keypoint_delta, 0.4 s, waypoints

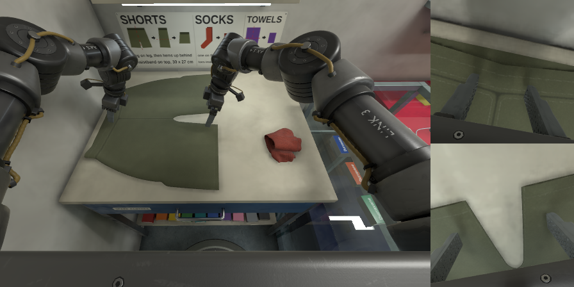R -27 530 531, -31 95 0, -1 0 -100, 110. L -415 531 531, -43 90 0, 1 0 100, 60. Base. Head 0 54. Camera 704, 0 81 58, 100 0 0

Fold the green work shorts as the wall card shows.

R499504501500501500500501500 L498504500 B500500500 E500500
